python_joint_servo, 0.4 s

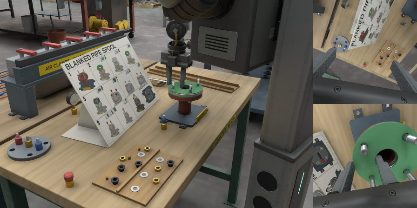R joints 95 -7 -112 118 -68 -6 107, 336 5 125, 0 0 -100, -96 -29 0, 44. L joints 149 43 -128 119 -77 39 -82, 424 333 432, 0 0 -100, -86 -52 0, 110. Torso joints 814. Base. Camera -389 804 541, 65 -63 -42, -69 -72 0
right.servo_j([1.658, -0.129, -1.948, 2.058, -1.184, -0.105, 1.862])
right.gripper.move(0.044)
left.servo_j([2.601, 0.743, -2.232, 2.074, -1.341, 0.674, -1.439])
left.gripper.move(0.110)
torso.move(0.814)
base.move(0.000, 0.000, 0.000)

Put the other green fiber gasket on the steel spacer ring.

right.servo_j([1.748, -0.096, -1.883, 2.129, -1.198, -0.024, 1.877])
right.gripper.move(0.057)
left.servo_j([2.515, 0.912, -2.302, 2.147, -1.340, 0.476, -1.206])
left.gripper.move(0.052)
